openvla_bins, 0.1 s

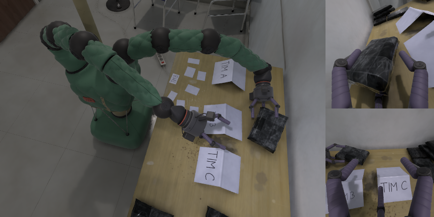R 218 106 669, 88 45 15, -12 51 -85, 102. L 468 45 844, -9 97 -23, -100 -9 -3, 94. Camera 825, 0 -46 -89

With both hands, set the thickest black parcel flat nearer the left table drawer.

128 128 128 128 128 128 255 128 128 128 128 128 128 235
